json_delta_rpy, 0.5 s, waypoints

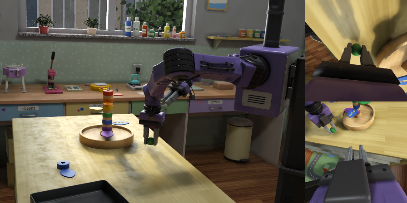R 489 11 142, 29 76 -58, 93 -36 0, 20. L 425 265 31, 0 0 -100, 97 25 0, 29. Camera -254 1569 543, 45 -86 -23, -88 -47 6

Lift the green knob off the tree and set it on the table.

{"right": {"position": {"x": 0.3, "y": -0.2, "z": -0.5}}, "left": {"position": {"x": -3.3, "y": -0.4, "z": -21.8}, "rotation": {"roll": 0.0, "pitch": -0.3, "yaw": -1.2}, "grip": 0.28}}
